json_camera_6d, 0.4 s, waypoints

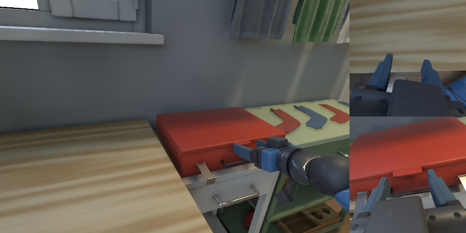R 215 89 571, -34 -9 94, 94 -9 33, 72. L -160 200 81, -37 53 76, 93 25 28, 55. Base. Camera 1103, 5 -91 -41
{"right": {"position": [0.215, 0.089, 0.571], "rotation": [-0.053, -0.992, -0.115, 0.939, -0.089, 0.333], "gripper": 0.072}, "left": {"position": [-0.160, 0.200, 0.081], "rotation": [0.042, -0.810, 0.584, 0.929, 0.248, 0.276], "gripper": 0.055}, "base": [0.000, 0.000, 0.000]}

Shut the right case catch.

{"right": {"position": [0.216, 0.087, 0.566], "rotation": [-0.052, -0.991, -0.121, 0.939, -0.090, 0.332], "gripper": 0.072}, "left": {"position": [-0.158, 0.201, 0.076], "rotation": [0.044, -0.814, 0.579, 0.928, 0.247, 0.278], "gripper": 0.055}, "base": [-0.055, 0.032, 0.000]}
